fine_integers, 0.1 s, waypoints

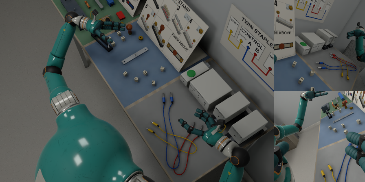R 421 -155 233, 0 99 -16, 88 -7 -47, 86, tips 0 -55 146, 12 48 147, -12 48 147. L 463 375 252, 45 -89 -7, -81 -44 39, 126, tips 0 75 145, 12 -74 147, -12 -74 147. Base. Camera 16 -400 1310, 26 40 -88, 76 -65 -7
42138,-15473,23342,-15434,-9241,-7823,8551,0,-5498,14580,1151,4762,14656,-1152,4762,14656,46325,37514,25176,16861,-6173,12228,12610,0,7515,14544,1151,-7409,14653,-1152,-7409,14653,0,0,0

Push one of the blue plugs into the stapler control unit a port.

42664,-12983,22061,-16818,-6934,-4270,6123,0,-4424,14482,1152,3076,13037,-1151,3075,13037,46325,37521,25175,16860,-6172,12229,12610,0,7516,14544,1152,-7410,14652,-1151,-7410,14652,61,18,1
